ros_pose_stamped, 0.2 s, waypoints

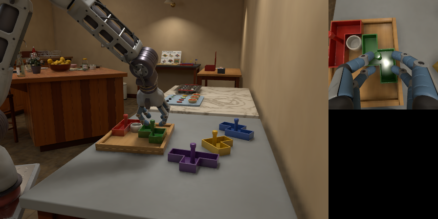R 830 145 90, 24 46 -85, 90 -44 1, 36, tips 19 -26 146, 18 26 146, -18 26 147, -18 -26 147. Camera 611 -798 360, 25 94 -23, 97 -26 0
pose: {position: {x: 0.8302, y: 0.1453, z: 0.0898}, orientation: {x: -0.817, y: -0.508, z: -0.232, w: 0.140}}
gripper: {position: 0.0358}
thumb: {thumb_x: 0.0186, thumb_y: -0.0261, thumb_z: 0.1462}
index: {index_x: 0.0184, index_y: 0.0257, index_z: 0.1462}
middle: {middle_x: -0.0184, middle_y: 0.0256, middle_z: 0.1466}
ring: {ring_x: -0.0184, ring_y: -0.0256, ring_z: 0.1466}

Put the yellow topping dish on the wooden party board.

pose: {position: {x: 0.9329, y: 0.0654, z: 0.0998}, orientation: {x: -0.737, y: -0.647, z: -0.150, w: 0.128}}
thumb: {thumb_x: 0.0186, thumb_y: -0.0263, thumb_z: 0.1462}
index: {index_x: 0.0184, index_y: 0.0259, index_z: 0.1462}
middle: {middle_x: -0.0184, middle_y: 0.0257, middle_z: 0.1459}
ring: {ring_x: -0.0184, ring_y: -0.0257, ring_z: 0.1459}
